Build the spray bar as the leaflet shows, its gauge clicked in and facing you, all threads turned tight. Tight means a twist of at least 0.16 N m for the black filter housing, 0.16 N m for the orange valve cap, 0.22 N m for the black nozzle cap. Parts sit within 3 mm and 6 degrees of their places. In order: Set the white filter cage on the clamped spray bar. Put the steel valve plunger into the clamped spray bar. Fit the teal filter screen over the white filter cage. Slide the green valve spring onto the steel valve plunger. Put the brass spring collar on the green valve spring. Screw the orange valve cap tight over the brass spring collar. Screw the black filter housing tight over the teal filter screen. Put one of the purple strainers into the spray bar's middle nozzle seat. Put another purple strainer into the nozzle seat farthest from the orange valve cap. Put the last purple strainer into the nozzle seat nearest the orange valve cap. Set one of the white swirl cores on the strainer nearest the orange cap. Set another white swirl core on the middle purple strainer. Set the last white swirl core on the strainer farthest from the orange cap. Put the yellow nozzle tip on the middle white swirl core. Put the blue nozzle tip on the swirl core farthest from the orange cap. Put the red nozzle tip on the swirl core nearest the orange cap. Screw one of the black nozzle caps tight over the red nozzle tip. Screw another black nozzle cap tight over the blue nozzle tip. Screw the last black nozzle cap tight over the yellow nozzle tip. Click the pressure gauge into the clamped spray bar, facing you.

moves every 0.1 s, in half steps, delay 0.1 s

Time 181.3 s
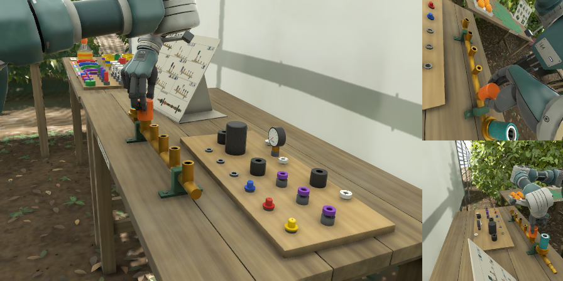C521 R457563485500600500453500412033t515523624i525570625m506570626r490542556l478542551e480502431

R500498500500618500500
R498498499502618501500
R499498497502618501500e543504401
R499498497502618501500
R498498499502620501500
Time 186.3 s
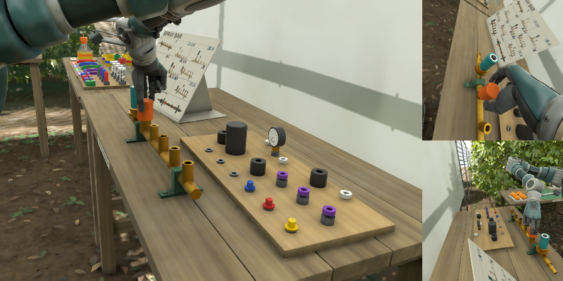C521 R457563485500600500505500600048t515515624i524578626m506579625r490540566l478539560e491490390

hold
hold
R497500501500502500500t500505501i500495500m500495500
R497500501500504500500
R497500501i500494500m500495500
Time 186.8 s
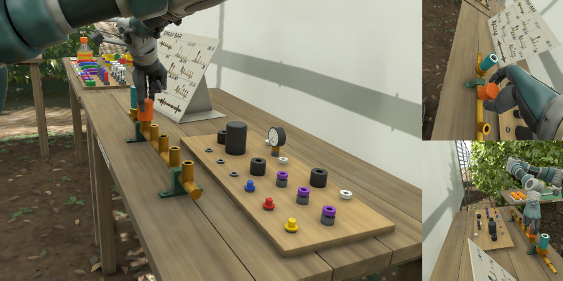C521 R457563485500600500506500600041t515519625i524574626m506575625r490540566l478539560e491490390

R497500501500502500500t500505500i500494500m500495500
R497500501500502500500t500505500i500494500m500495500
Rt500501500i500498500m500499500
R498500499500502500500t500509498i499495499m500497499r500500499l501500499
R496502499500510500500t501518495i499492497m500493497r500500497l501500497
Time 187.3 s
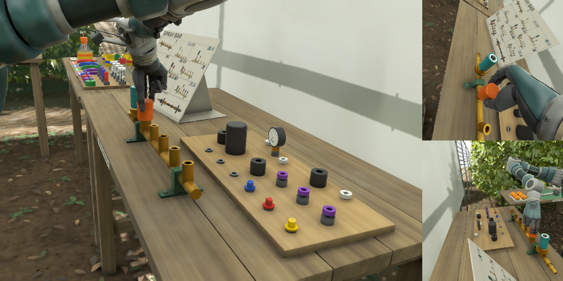C521 R457563485500600500508500600035t515522625i524571626m506572626r490540565l479539559e491490390

R496502499498542499500t502523494i498488497m500490496e502508518
R498500499498574499500t502521494m500489496r500500497l501500497
R499500502501598498500r500500497
R499498502501610498500t502520495r500500497l500500498
R499498502499616497500r500500497l500500498
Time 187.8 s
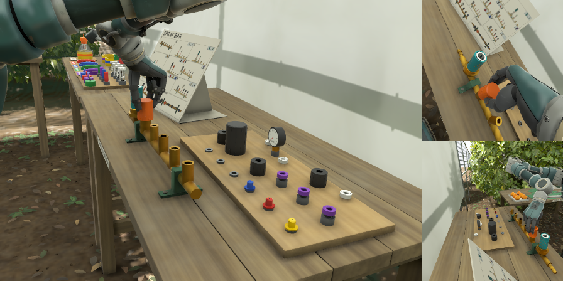C521 R457563485499600500567500575033t515523624i524571626m506571625r490540561l479539555e489490403

R499498502499618497500e462490612
R500498500499618497500i499489497m499490497r500501497l500501498
R500498500499618497500e459504592
R500498500499618497500e453492581
R500496500499618497500m500491497r499501499l500501498e469526565
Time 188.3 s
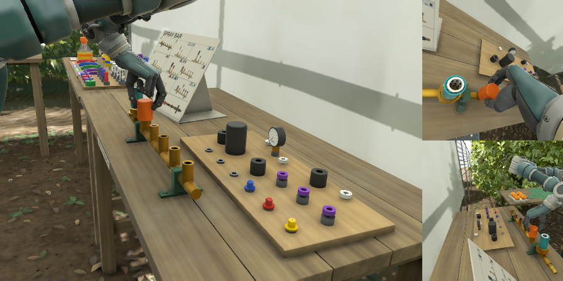C521 R457563485499600500598501480033t515522624i524569625m506571625r491541557l479540553e479489428

R498496499499618497500e489562547
R500498500501618498500
R498498499501616498500t504521494r500502499e488526527
R498496499501616498500
R498496499501616498500
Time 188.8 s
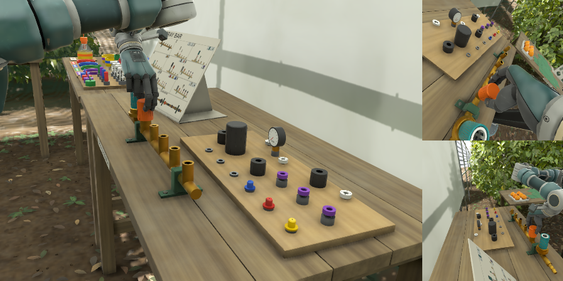C521 R457563485500600500531500405033t515523624i524570625m506571625r490543556l478541551e476500436

R498498499501616498500
R499498497501618498500e521510472
R499498497500618500500
R498498499500616500500e533498446
R498498499500616500500e540508434
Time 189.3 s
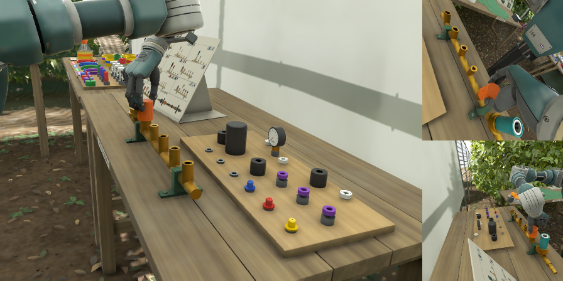C521 R457563485500600500434500425033t516523624i524570625m506571625r490543556l478541551e482503428

R496498499501618498500
R496498499501618498500
R496498499501616498500
R496500499500616500500
R496500499500602500500
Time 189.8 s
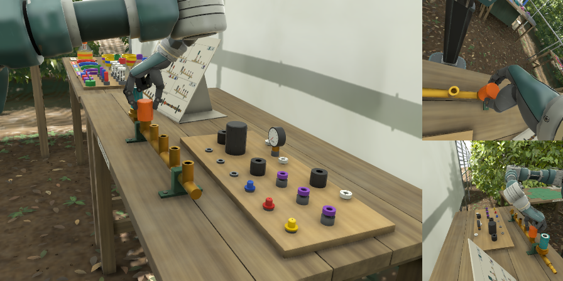C521 R457563485500600499402500520033t516523624i524570625m506571625r490543556l478541551e492501405

R496498499502578501500
R496498500501562498500
R496500500501556498500
R496498500501540498500
R496498499500518500500
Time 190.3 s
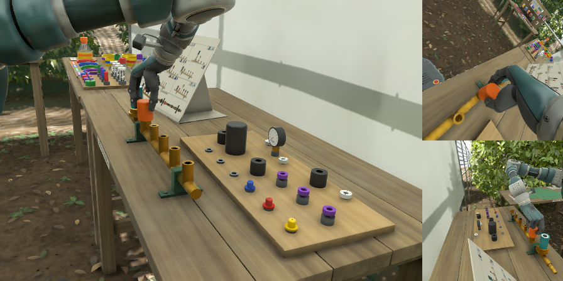C521 R457563485500600500428500569033t514523624i524570625m506571625r490543556l478541551e492492394

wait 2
Rt503515497i498492498m500492498
Rt501504499i500498499m500498499
R497498501501498498500t500499500i500501500m500501500
Rt500499500i500501500m500501500
R497500501500498500500t500499500i500502500m500502500
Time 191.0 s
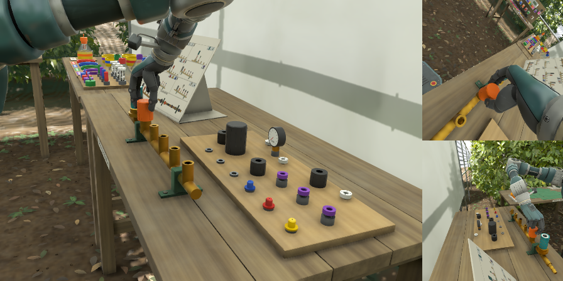C521 R457563485500600500428500570036t514521624i524571625m506573625r490543556l478541551e491492393

R497500501500490500500t500498500i500502500m500502500
R497500501498452499500t501494500i500506500m500506500r500499502l500499501
R497500501498410499500m500504500r500498504l500499503
R497500503499388502500t501497500r500497505
R497500503499382502500i499502500r500499506l501499505
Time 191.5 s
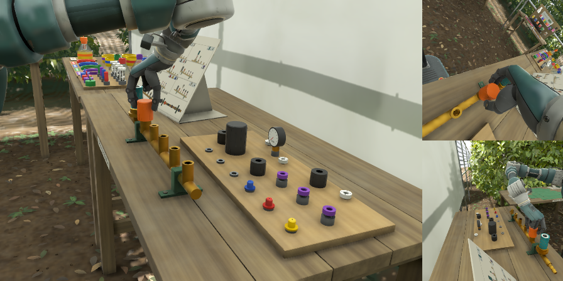C521 R457563485500600500406500534048t514515624i524577625m506578625r490541559l478540553e492501404

R497498501500382500500
R496498499500382500500r500501503l500500503
R498498499500382500500r500500502l500500502
R497500501498382499500l500500502
R497500501498384499500r500499501e456484573
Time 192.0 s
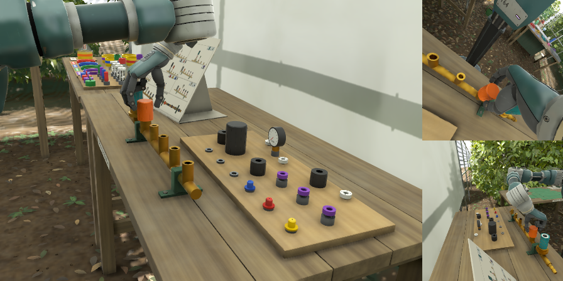C521 R457563485499600501423500436048t515515624i523579625m506578625r490541565l478540558e483505427

R497500501498384499500
R500498500499382497500r500500501
R498498499499382497500
R498498499500384500500
R498500499500384500500
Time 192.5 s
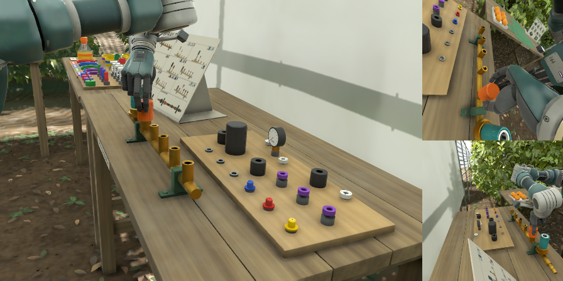C521 R457563485500600500517500401048t515515624i523579625m506578625r490540566l478540559e476500436

R498500499500384500500
R498500499500384500500
R498500499500384500500e510450463
R499498497500384500500e510436450
R497498497497384501500
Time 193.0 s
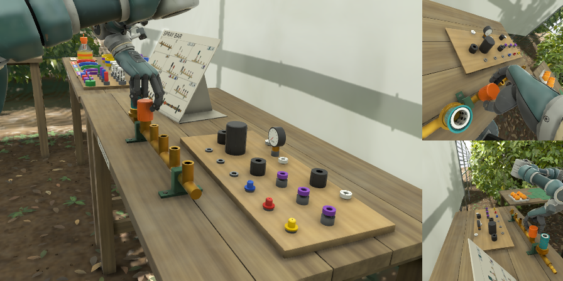C521 R457563486500600501594500465048t515515624i523579625m506578625r490540566l478540559e478489428

R497500497497384501500e538488420
R498502499499384502500
R498500499501384503500
R496500499501384503500
R496500499502386501500
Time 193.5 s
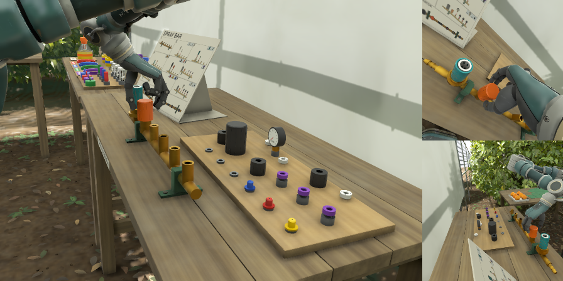C521 R457563485500600499577501563048t515515624i523579625m506578625r490540566l478540559e488488405

R497500501502396501500
R499502502499406502500e511506431
R499500504499426502500
R499498504501460503500
hold
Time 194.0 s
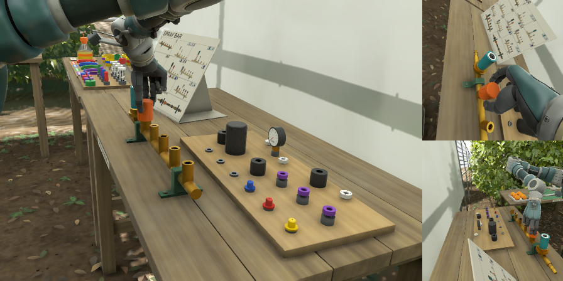C521 R457563485501600500507500600048t515515624i523579625m506578625r490540566l478540559e491490390

hold
R499500502t500502500i500499500m500498500
R499500502500502500500t500505500i500495500m500495500
Rm500495500
R497500501500502500500t500504500i500495500m500495500
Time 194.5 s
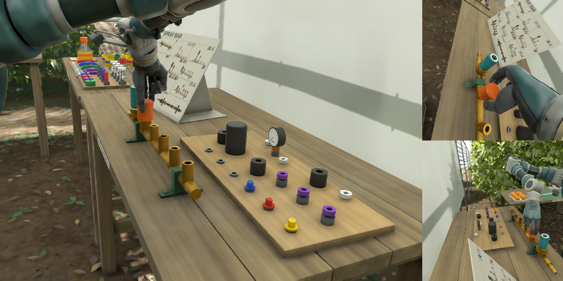C521 R457563485500600500506500600042t515518624i523576625m506575625r490540566l478540559e491490390

R497500501500504500500t500504500i500495500m500495500
Ri500495500m500495500
Rt501500500i501500500m500499500
R496500500500506500500t501513498i499495499m500494498r500500498l501500499
R496500499500528500500t503527492i498488497m500487495r500500497l501500498
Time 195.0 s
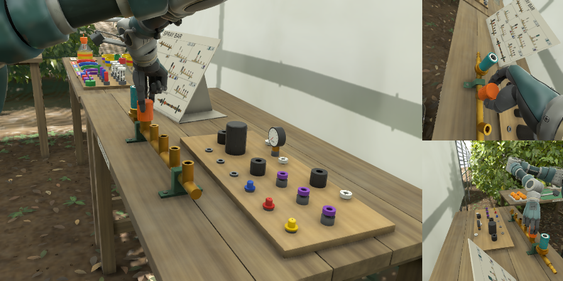C521 R457563485499600500509500600035t515521624i524571625m506571626r490540566l479540559e491490390

R496500500501550498500t504536487i498482495m499482493r500500497l501500497
R497500501499560497500r500500497
R497498501499564497500t506535487i498481495m499480492r500500497l500500498
R499498502500564500500t508535487m499479492r500500497l500500498e487488553
R500498500500562500500i497483495r500500497l500500498
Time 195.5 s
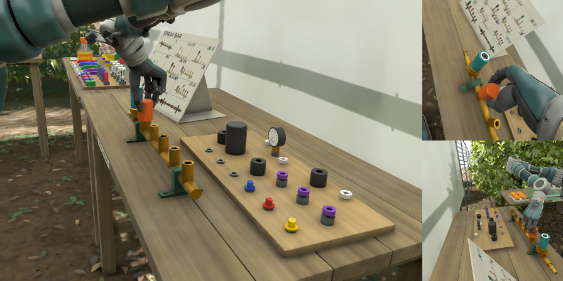C521 R456563485500600500551500586032t510523624i525569625m507571626r490540561l479540555e490489400

R501498498499548497500t512536487r500500497l500501498
R498500499500486500500
Rt514536486r500501498l500501498
hold
hold
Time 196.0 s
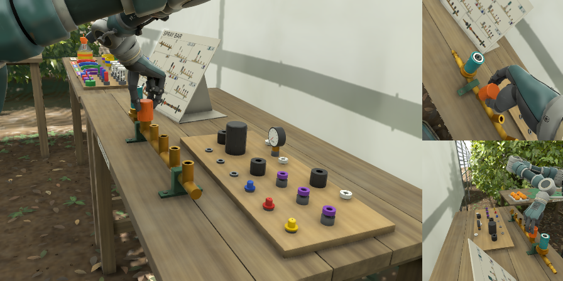C521 R457563485499600501558500581032t514523624i524569625m506571626r490541558l479541552e490489400

Ri497482495r499501499l500501499
R496500500500502500500
R497500501500506500500
R497500501500510500500t509536486r500502499
hold
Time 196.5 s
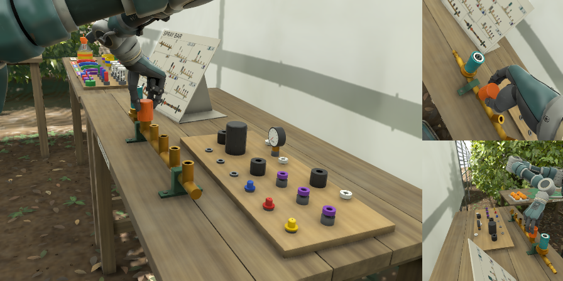C521 R456563485499600501560500580032t513523624i524569625m506571626r490542556l478542551e489489401

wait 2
R498498499t508525493i498489497m499486495
Rt502506499i499497499m500497499
Rt500499500i500501500m500501500
R497496501t500499500i500501500m500501500
Rt500499500i500502500m500501500
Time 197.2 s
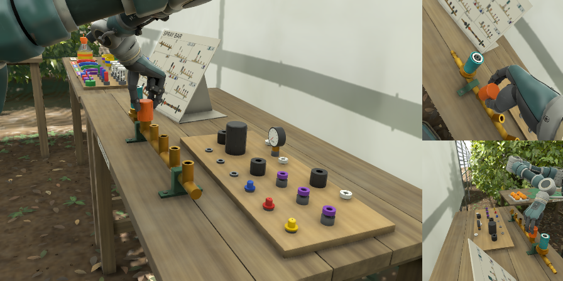C521 R456563485499600501562500579037t512520624i524571626m507573626r490543556l478542551e489489401

R496494500t500498500i500502500m500502500
R496480500t501494500i500506500m500506500r500499502l500499501
R500464500500502500500t502490500i499511500m500510500r500496504l501498505
R524452494500506500500t502487500i499514500m500514499r500499505l500499503
R550452487498510499500t502489500i500512500m500511499r500499503l501498503
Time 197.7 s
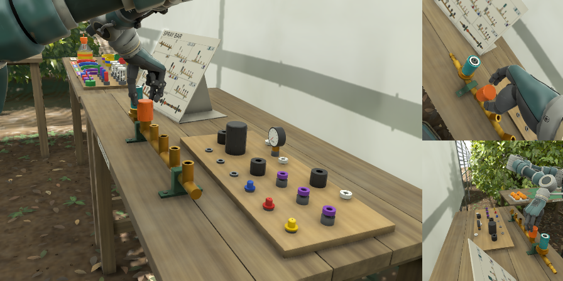C521 R458557485499600501563500577058t514510624i524583626m507584626r490540560l478540555e489485398

R573464480500512500500r500500502l501498503
R588480477500512500500m500501500r500500502
R597494474500512500500r500500502l500500502
R597500474499512497500r500500502l500500502e504510448
R595504475499512497500r500500502
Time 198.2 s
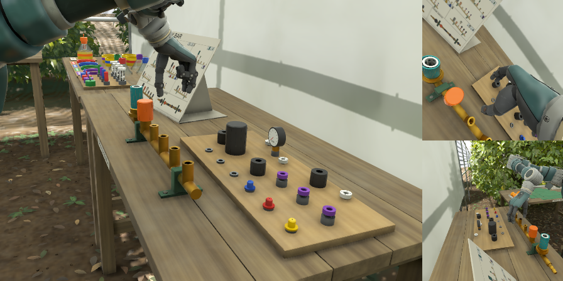C521 R484552478500600500572500569071t515504624i524590626m507589625r490540564l479538558e490486383

R595508475501514498500r500500502
R595514475500514500500r500500502l500501501
R595520474500512500500
R592526477500512500500
R586534476499512497500
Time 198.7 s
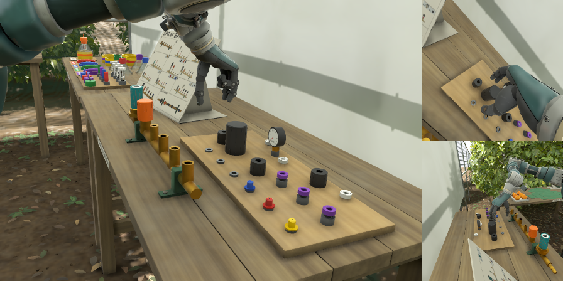C521 R509557472499600500579501561071t515504624i524590626m507589625r490540566l478539560e492492375

R562540483499512497500
R536540490501512498500
R514532497501508498500
R503520499
R497508501
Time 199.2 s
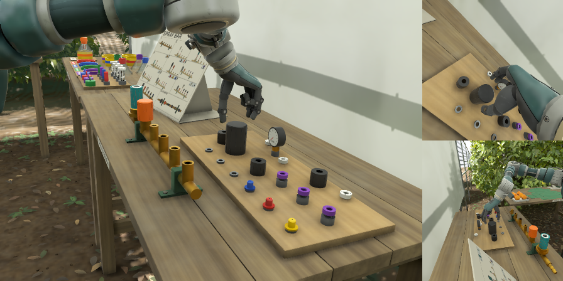C521 R517565470500600500583500555071t515504624i524590626m507589625r490540566l478539560e493497375

R497502501
hold
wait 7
R497498503
hold
hold
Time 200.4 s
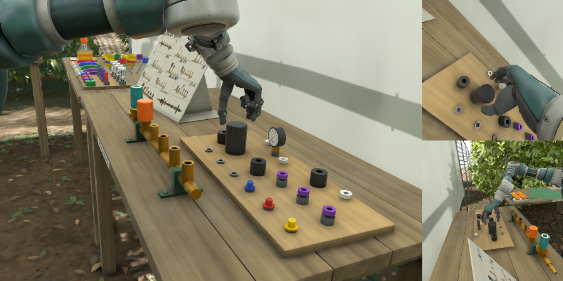C521 R517565471500600500583500555071t515504624i524590626m507589625r490540566l478539560e493497375

hold
R496506499t500505500i500496500m500495500e499498502
R496514500
R496518500t500505500i500496500m500495500
R497520503t500505500i500496500m500495500
R497518501i500496500m500495500
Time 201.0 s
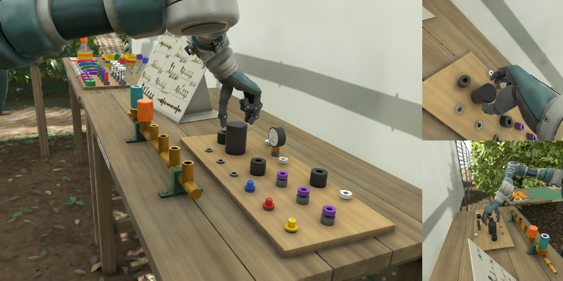C521 R517568471500600500583500555061t515509624i524585626m507584625r490540566l478539560e493498376

R497516501t500504500i500496500m500495500
R496510500t500504500i500495500m500495500
R496506500t500504500i500495500m500495500
Rt500504500i500495500m500495500
Rt500499500i500494500m499500500
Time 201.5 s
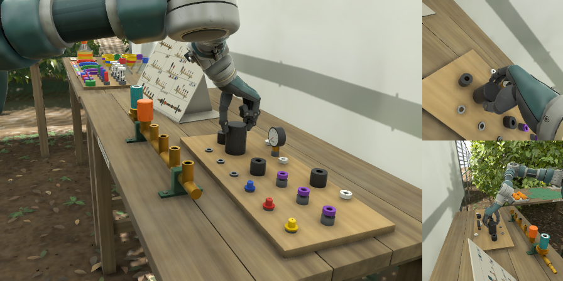C521 R517571471500600500583500555049t515514624i524578626m507577626r490540566l478539560e493499376

Ri500494500m500501500
Rt500503500i499499500m500498500
Rt501510499i499498499m500495499r500500499l500500499
R498498499t501516498i499495499m500493498r500500497l501500497
R497488501500494500500t501516498i499493499m500493498
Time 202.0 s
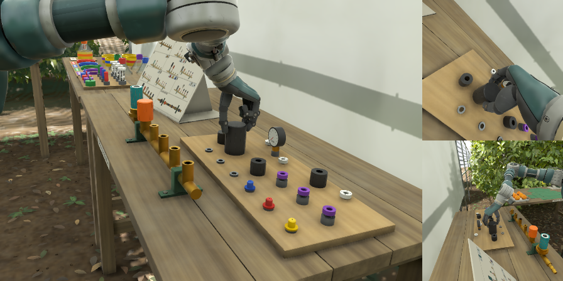C521 R517571471500600500583500555046t515514624i524575625m506576626r490540565l478539559e493499376

R495472502500488500500t501516498i499492499m500492498r500500497l501501497
R486450508500480500500r500500497
R474434514500474500500r500500497l500500498
R455424524500470500500r500500497l500500498
R437424532500468500500
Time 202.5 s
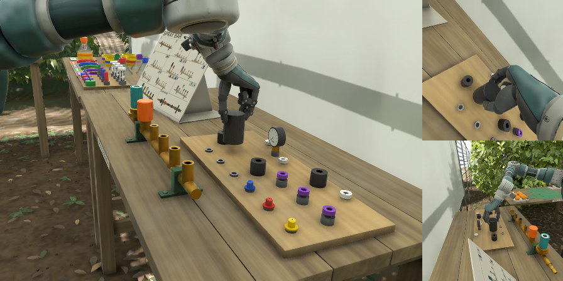C521 R513561472500600500574500568045t515515624i524575626m506575625r490540560l479540555e492494374

R423430540500468500500t500516498r500501497l500501498e492464516
R417438544500468500500e492464522
R412446546500468500500
R412452546500470500500r499501499l500501498
R410458547499470502500
